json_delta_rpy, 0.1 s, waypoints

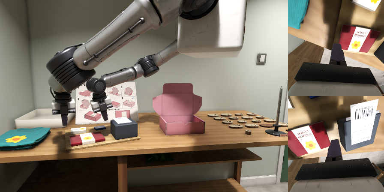R 501 -29 119, -5 -29 -96, -63 -73 26, 0. L 621 119 118, 11 -9 -99, -63 -78 0, 0. Base. Camera -64 695 366, 43 -89 -15, -90 -43 1

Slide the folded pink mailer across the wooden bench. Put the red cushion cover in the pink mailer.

{"right": {"position": {"x": -2.0, "y": -0.9, "z": -50.6}}, "left": {"position": {"x": -1.5, "y": -0.8, "z": -51.8}, "rotation": {"roll": 0.0, "pitch": 0.0, "yaw": 0.3}}}
